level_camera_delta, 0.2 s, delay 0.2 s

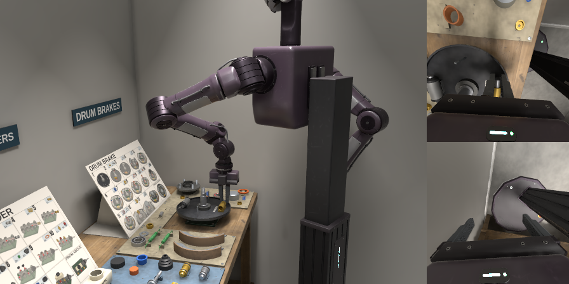R 447 775 1501, 1 100 1, 3 1 -100, 110. L 33 579 1402, -1 100 0, 97 0 -25, 13. Base. Camera 1502, 0 24 97, 100 2 0

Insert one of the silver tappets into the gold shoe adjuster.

R500500500 L498499493500500500487 B500500500
